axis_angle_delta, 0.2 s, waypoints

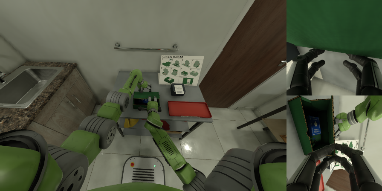R 511 -41 1001, 90 -1 -43, 43 0 90, 0, tips 18 -2 146, 18 6 146, -18 6 147, -18 -3 146. L 720 2 867, 22 -34 -92, 7 94 -33, 49, tips 19 33 147, 18 -32 147, -18 -33 147, -18 33 146. Base. Camera 105 3 1572, 61 3 -79, 5 -100 0

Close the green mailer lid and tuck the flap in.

right position: 0.1 0.1 -2.7; rotation: -0.01 -1.00 0.08 6.7; thumb: 0.0 1.3 -0.7; index: 0.0 -2.0 -1.0; middle: 0.0 -2.2 -1.2; ring: 0.0 2.1 -1.2
left position: -0.1 0.0 -0.2; rotation: 0.24 0.77 -0.59 0.3; gripper: 5.0; thumb: 0.0 0.0 0.0; index: 0.0 -0.1 0.0; middle: 0.0 -0.1 0.0; ring: 0.0 0.1 0.0
base: 0.0 0.0 0.0
